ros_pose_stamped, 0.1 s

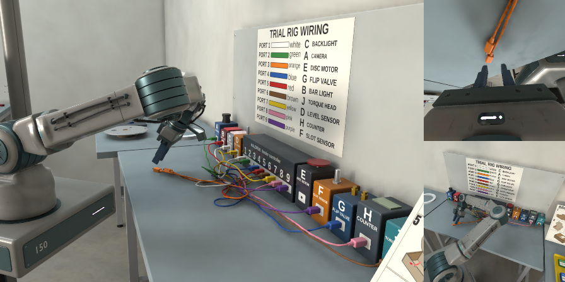R 222 384 902, -50 -5 -86, 10 -99 0, 30. Base. Camera 768 -618 1237, -33 91 -24, 94 34 0
pose: {position: {x: 0.2224, y: 0.3843, z: 0.9017}, orientation: {x: 0.964, y: 0.049, z: -0.260, w: 0.015}}
gripper: {position: 0.0299}
base: {forward: 0.0000, left: 0.0000, turn_left: 0.000}

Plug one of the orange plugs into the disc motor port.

pose: {position: {x: 0.2225, y: 0.3849, z: 0.9012}, orientation: {x: 0.965, y: 0.042, z: -0.258, w: 0.012}}
base: {forward: 0.0003, left: 0.0000, turn_left: 0.001}
